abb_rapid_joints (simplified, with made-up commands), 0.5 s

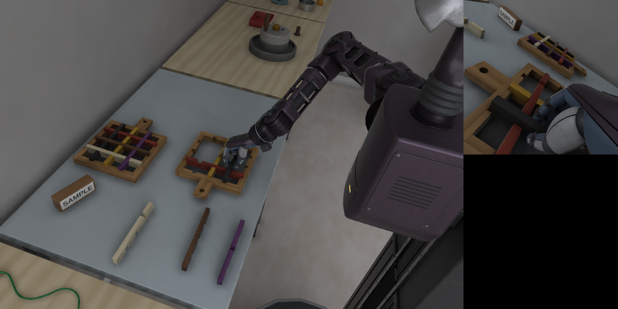R joints 73 70 -121 120 5 -39 105, 410 -232 888, 4 19 -98, 100 -2 4, 7, tips 13 30 104, 20 50 105, 6 49 106, -8 33 50, -17 31 48. Torso joints 760. Base. Camera 244 556 1653, 16 -73 -67, -95 -30 10
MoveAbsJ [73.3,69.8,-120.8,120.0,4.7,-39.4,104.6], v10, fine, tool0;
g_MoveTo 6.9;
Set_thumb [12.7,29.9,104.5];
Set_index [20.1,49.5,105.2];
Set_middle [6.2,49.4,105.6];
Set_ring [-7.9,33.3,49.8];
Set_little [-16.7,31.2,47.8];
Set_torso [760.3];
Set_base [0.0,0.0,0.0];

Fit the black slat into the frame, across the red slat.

MoveAbsJ [72.0,69.0,-120.3,119.3,3.4,-39.6,105.7], v20, fine, tool0;
g_MoveTo 0.0;
Set_thumb [14.5,47.3,98.2];
Set_index [18.5,41.3,102.3];
Set_middle [5.1,39.9,101.3];
Set_ring [-8.0,33.4,49.3];
Set_little [-16.1,31.2,48.2];
